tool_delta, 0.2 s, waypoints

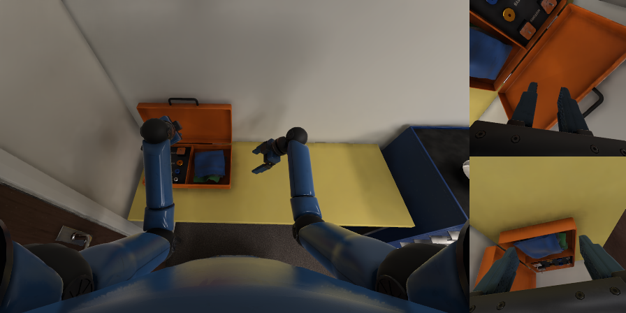R 94 736 446, -58 81 4, -7 0 -100, 91. L -237 596 502, -6 76 65, -50 -59 64, 32. Base. Head 0 57. Camera 887, 0 84 54, 100 0 0

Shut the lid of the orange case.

R500500500 L485517495490495513498 B500500500
